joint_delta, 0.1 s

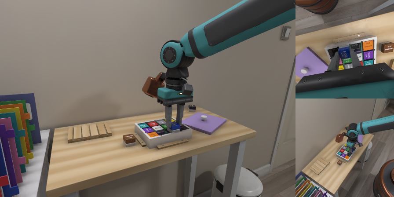R joints -13 1 113 0 66 22, 622 131 63, 0 0 -100, 15 99 0, 32. Camera 234 505 294, 80 -54 -27, -56 -83 1

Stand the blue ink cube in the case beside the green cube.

R500506514500479500492
